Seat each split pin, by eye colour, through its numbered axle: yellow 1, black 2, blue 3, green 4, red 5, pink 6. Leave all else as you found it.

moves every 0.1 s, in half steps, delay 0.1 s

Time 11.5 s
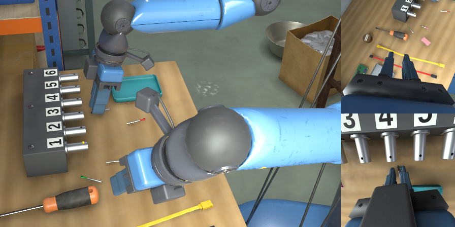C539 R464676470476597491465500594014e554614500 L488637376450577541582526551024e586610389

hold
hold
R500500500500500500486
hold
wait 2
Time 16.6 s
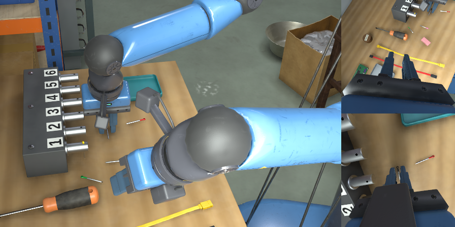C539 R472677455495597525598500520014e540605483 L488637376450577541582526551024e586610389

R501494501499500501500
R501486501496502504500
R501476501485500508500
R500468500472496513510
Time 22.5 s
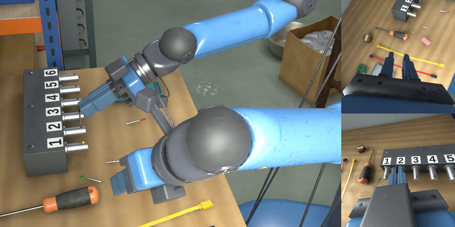C539 R461655442419547466461500592004e575618506 L488637376450577541582526551024e586610389

R501502501
hold
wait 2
R500500500499500499500
R500502500494500498500
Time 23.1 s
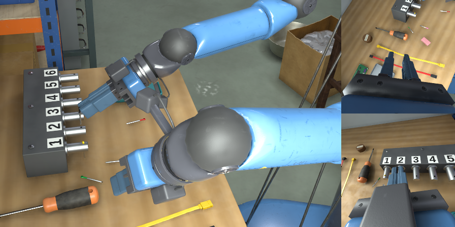C539 R461655442419547465461500592004e576618506 L488637376450577541582526551024e586610389

R500504500494500498500
R500506500
R500508500
R500510500
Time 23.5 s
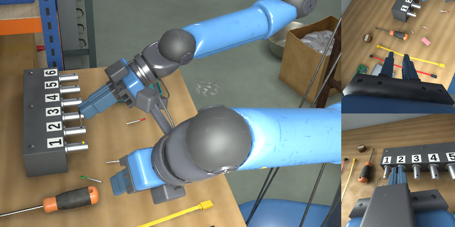C539 R461656442420547464461503592004e575618506 L488637376450577541582526551024e586610389

R501510501
R501510501
hold
R500502500
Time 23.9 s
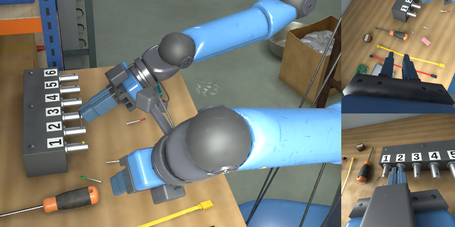C539 R461659442420547464461503592004e575618505 L488637376450577541582526551024e586610389

hold
hold
hold
R500508500502500494500
R501516501508500485500
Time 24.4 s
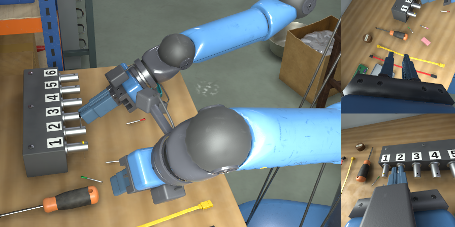C539 R461659442420547464461503592004e575618505 L488637376450577541582526551024e586610389

R501520501512500471500
R504520501519498458500
R504518501523498451500
R504514501522498448510
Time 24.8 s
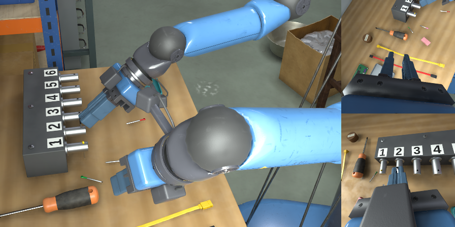C539 R462663442431566469461503592004e570618502 L488637376450577541582526551024e586610389

R504508501517498459500
R501502501511498475500
R501502501505500488500
hold
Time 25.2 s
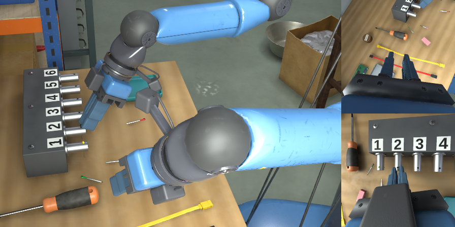C539 R462665442455586478460503592014e558615496 L488637376450577541582526551024e586610389

hold
hold
hold
hold
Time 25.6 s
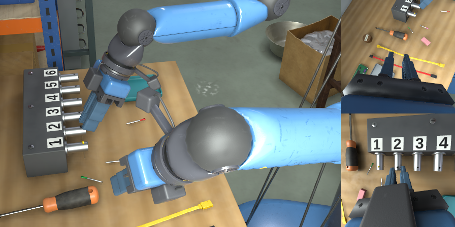C539 R463665442456587478461503592014e558615495 L488637376450577541582526551024e586610389

R509488502506494502500
R520478507514486505500
R545480516533470508500
R568486523550454510509
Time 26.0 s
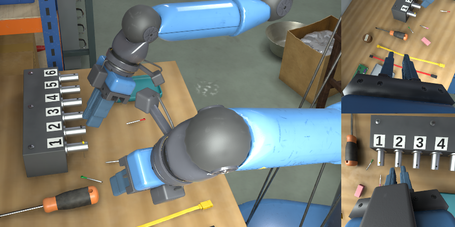C539 R466662443455588482453494588014e559615496 L488637376450577541582526551024e586610389

R581494527558446507500
R585500528561444501500
R587506529562442494500
R588510528562440488500
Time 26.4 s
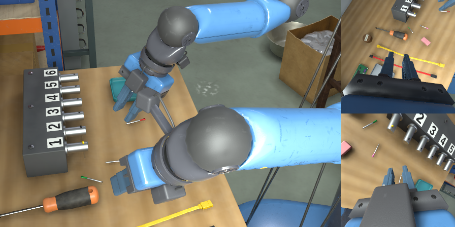C539 R484661449456590503424461551023e569617499 L488637376450577541582526551024e586610389

R588514525560442481500
R588518525558442474500
R588522522555442466500
R586526521550444462500
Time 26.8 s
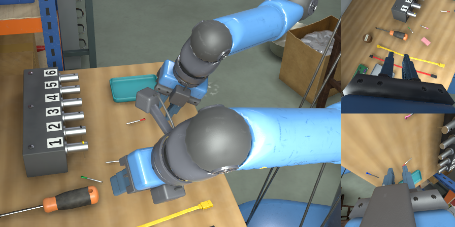C539 R503665454464590525407465494023e574618502 L488637376450577541582526551024e586610389

R573528517540452464500
R557528514531462468500
R536524508518476476500
R520518505509486487500
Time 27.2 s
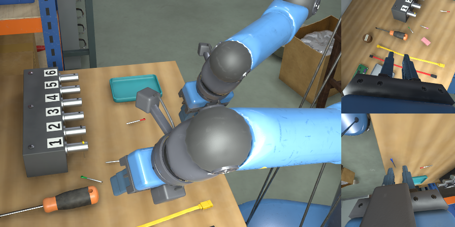C539 R518671458476588540410495457023e576618501 L488637376450577541582526551024e586610389

R509510502
R503504500501498499500
hold
hold
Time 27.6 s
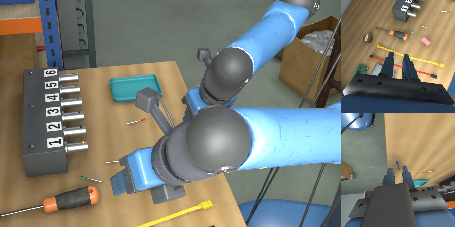C539 R520672458478588542412500453023e576618501 L488637376450577541582526551024e586610389

R500508500500500500490
R500514500
R500516500
R500514500
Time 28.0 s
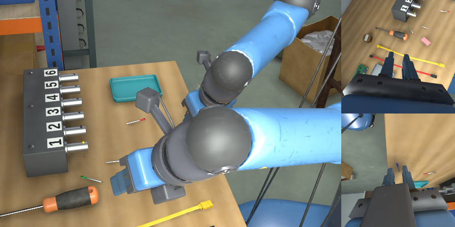C539 R520675458478588542412500453023e575618501 L488637376450577541582526551024e586610389

R500510500
R500506500
hold
hold
R500500500499500499487
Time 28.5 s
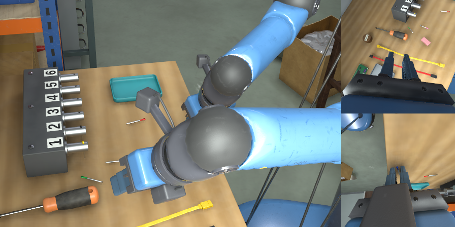C539 R519677458478588542412500453013e575618501 L488637376450577541582526551024e586610389

hold
R500500500500500500500
hold
R500496500
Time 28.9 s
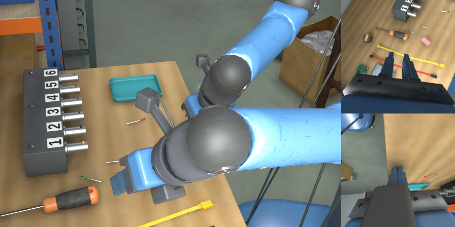C539 R519677458478588541412500453004e575618501 L488637376450577541582526551024e586610389

R501488501
R501478501
R500468500
R500472500
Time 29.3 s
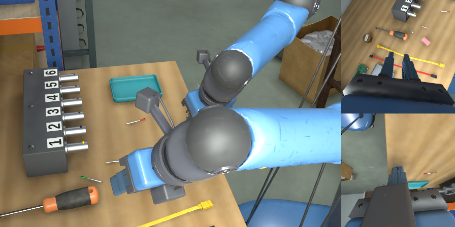C539 R520673458478588541412500453004e576618501 L488637376450577541582526551024e586610389

R500486500
hold
hold
hold
R494486500496506507500
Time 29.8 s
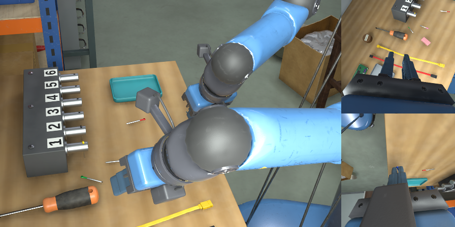C539 R520670458478588541412500453004e575618501 L488637376450577541582526551024e586610389

R483472501491512516500
R458462502479522532500
R432456501465532549500
R419460500452536554500
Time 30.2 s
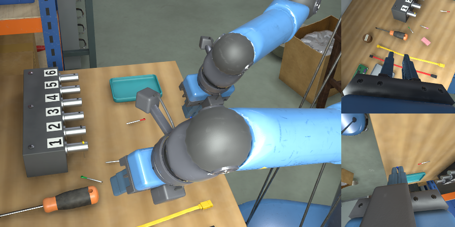C539 R515665458470588536409484462004e577618503 L488637376450577541582526551024e586610389

R415466499445534556500
R412472497438532552500
R410476495432528546500
R412480494429526538500
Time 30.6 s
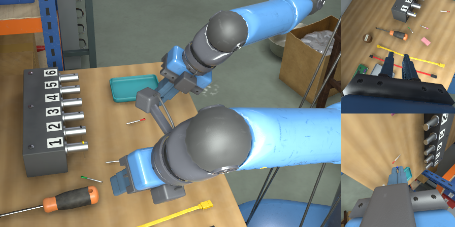C539 R496657458442580513419441502004e582618510 L488637376450577541582526551024e586610389

R415484494424526531500
R419488492421528523500
R422492492420528515500
R426494490420528506500
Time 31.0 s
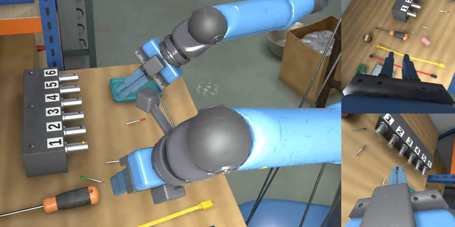C539 R477654457424564487440440553004e585618513 L488637376450577541582526551024e586610389

R434496490421528499500
R447500490432524493500
R458504492446518492500
R474508496463512494500
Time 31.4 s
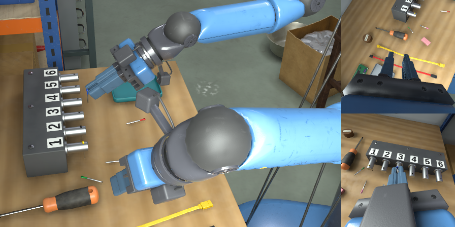C539 R462653455419550470456481588004e581618509 L488637376450577541582526551024e586610389

R489510498480506495500
R496508499491502498500
hold
R500500500
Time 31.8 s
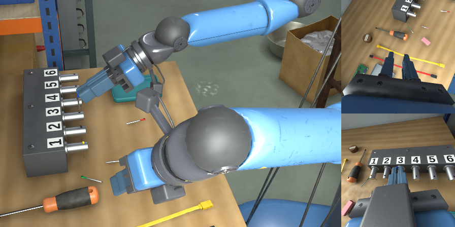C539 R459655454419547465461500592004e578618508 L488637376450577541582526551024e586610389

hold
hold
R500502500
R501504501
R501506501
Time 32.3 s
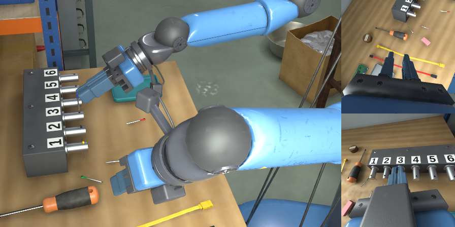C539 R458656454419547465461500592004e578618508 L488637376450577541582526551024e586610389

R500508500
R500508500
R500508500
R501510499
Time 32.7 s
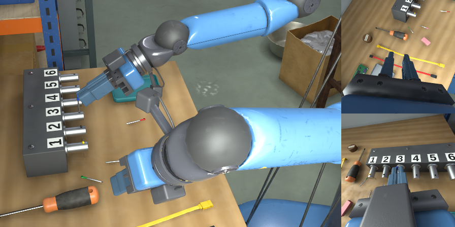C539 R459657454419547465461500592004e578618508 L488637376450577541582526551024e586610389

R501510499
hold
R500500500
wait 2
R500508500502500494500
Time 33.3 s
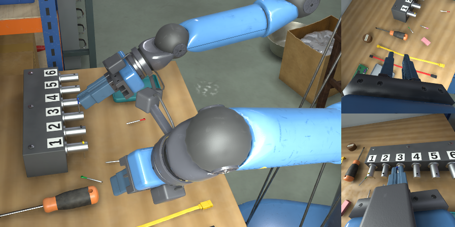C539 R459659454419547465461500592004e578618508 L488637376450577541582526551024e586610389

R501516501505500486500
R501520501511500472500
R504520501519500458500
R504518501523500451500
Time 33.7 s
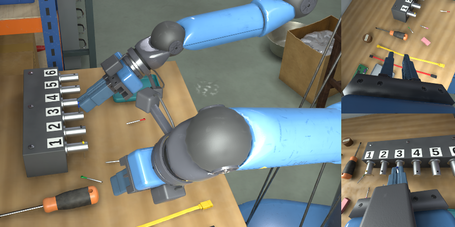C539 R459662454425557468461500592004e575618506 L488637376450577541582526551024e586610389

R504514501522500448510
R504508501517500459500
R503502503511500475500
R501500501505500488500
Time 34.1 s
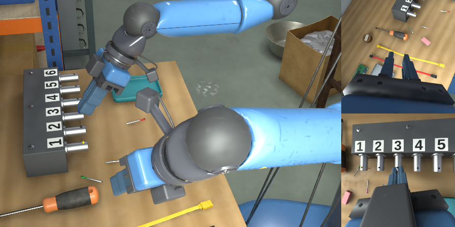C539 R460665454450584478461500592004e562616500 L488637376450577541582526551024e586610389

R501500501
hold
hold
hold
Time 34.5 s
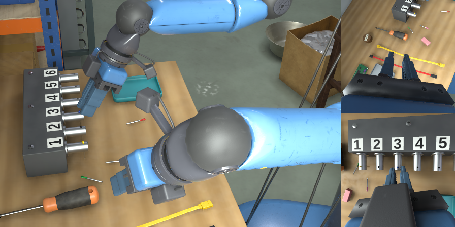C539 R460665455454587480461500592014e560616499 L488637376450577541582526551024e586610389

hold
R501486496500502500500
R502472486500506497500
R506460460500520492500
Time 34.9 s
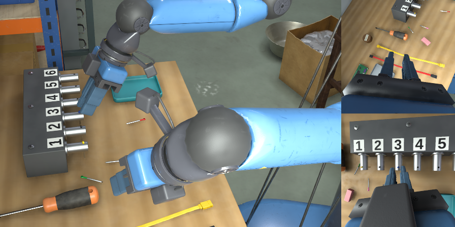C539 R460663454454587481462501593014e560616499 L488637376450577541582526551024e586610389

R513454434499534483509
R516464413499546480500
R517484403500554479500
R516506404500556479500
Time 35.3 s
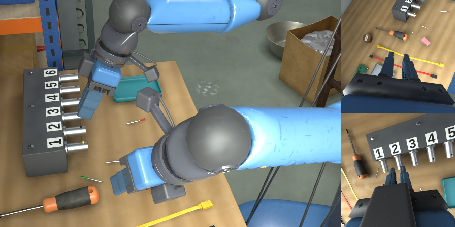C539 R463656438461592492490504599014e552612490 L488637376450577540582526551024e586610389

R513526413500552482500
R512546430502540486500
R508558449502528489500
R507558471501516493500
